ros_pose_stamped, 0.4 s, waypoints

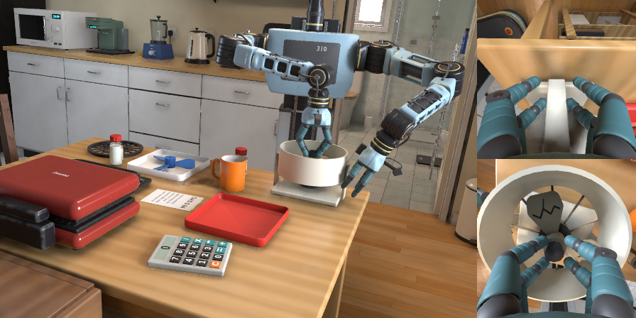R 456 43 136, 0 0 -100, 7 -100 0, 22, tips 18 -19 131, 19 19 131, -19 19 131, -19 -19 131. L 480 168 51, -9 -43 -90, 98 -21 0, 45, tips 19 31 131, 19 -30 131, -19 -21 131, -19 21 131. Base. Camera 1735 33 498, -94 -15 -30, -18 98 6
right_pose: {position: {x: 0.4564, y: 0.0435, z: 0.1358}, orientation: {x: -0.999, y: -0.035, z: 0.001, w: 0.001}}
right_gripper: {position: 0.0217}
right_thumb: {thumb_x: 0.0185, thumb_y: -0.0190, thumb_z: 0.1309}
right_index: {index_x: 0.0186, index_y: 0.0189, index_z: 0.1315}
right_middle: {middle_x: -0.0186, middle_y: 0.0187, middle_z: 0.1309}
right_ring: {ring_x: -0.0186, ring_y: -0.0188, ring_z: 0.1312}
left_pose: {position: {x: 0.4799, y: 0.1683, z: 0.0510}, orientation: {x: 0.759, y: 0.611, z: -0.175, w: 0.141}}
left_gripper: {position: 0.0447}
left_thumb: {thumb_x: 0.0186, thumb_y: 0.0306, thumb_z: 0.1312}
left_index: {index_x: 0.0186, index_y: -0.0303, index_z: 0.1311}
left_middle: {middle_x: -0.0186, middle_y: -0.0210, middle_z: 0.1308}
left_ring: {ring_x: -0.0186, ring_y: 0.0214, ring_z: 0.1310}
base: {forward: 0.0000, left: 0.0000, turn_left: 0.000}

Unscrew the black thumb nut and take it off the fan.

right_pose: {position: {x: 0.4555, y: 0.0467, z: 0.1345}, orientation: {x: -0.999, y: -0.042, z: 0.002, w: 0.000}}
right_gripper: {position: 0.0085}
right_thumb: {thumb_x: 0.0185, thumb_y: -0.0126, thumb_z: 0.1309}
right_index: {index_x: 0.0186, index_y: 0.0105, index_z: 0.1310}
right_middle: {middle_x: -0.0186, middle_y: 0.0124, middle_z: 0.1309}
right_ring: {ring_x: -0.0186, ring_y: -0.0112, ring_z: 0.1308}
left_pose: {position: {x: 0.4800, y: 0.1686, z: 0.0502}, orientation: {x: 0.760, y: 0.610, z: -0.175, w: 0.140}}
left_gripper: {position: 0.0453}
left_thumb: {thumb_x: 0.0186, thumb_y: 0.0306, thumb_z: 0.1308}
left_index: {index_x: 0.0186, index_y: -0.0309, index_z: 0.1314}
left_middle: {middle_x: -0.0186, middle_y: 0.0005, middle_z: 0.1231}
left_ring: {ring_x: -0.0186, ring_y: 0.0008, ring_z: 0.1232}
base: {forward: -0.0001, left: 0.0001, turn_left: 0.000}
